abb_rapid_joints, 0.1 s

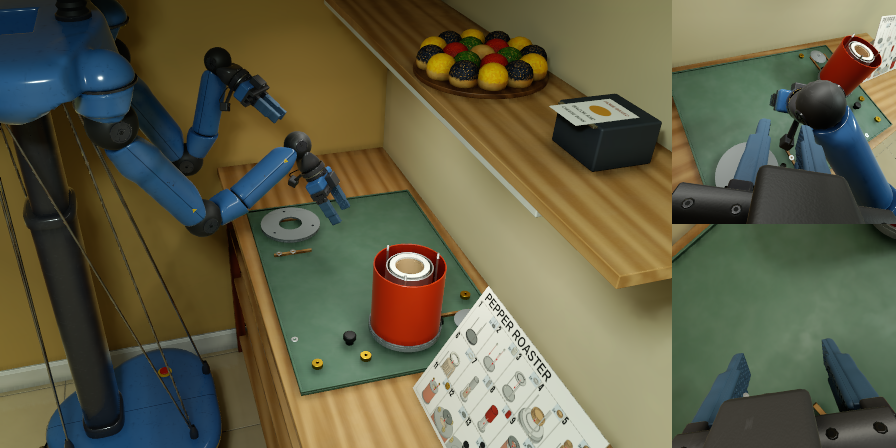R joints -20 25 94 -27 -97 45, 633 -119 141, 45 -31 -84, -56 -83 1, 74. L joints -7 22 143 32 -111 0, 502 53 374, 61 -58 -55, -62 -78 13, 28. Torso joints 716. Base. Camera 157 -1654 1156, 24 80 -55, 96 -28 1
T_ROB_R: MoveAbsJ [-20.0,24.8,94.2,-26.5,-97.5,45.3], vmax, fine, tool0;
T_ROB_R: g_MoveTo 74.2;
T_ROB_L: MoveAbsJ [-6.8,22.2,143.0,32.4,-110.9,-0.2], vmax, fine, tool0;
T_ROB_L: g_MoveTo 28.2;
Set_torso [716.2];
Set_base [0.0,0.0,0.0];

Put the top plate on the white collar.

T_ROB_R: MoveAbsJ [-26.0,24.6,90.8,-28.4,-97.3,53.3], vmax, fine, tool0;
T_ROB_L: MoveAbsJ [-6.7,22.2,143.0,32.5,-110.9,-0.2], vmax, fine, tool0;
Set_base [0.1,0.0,0.0];
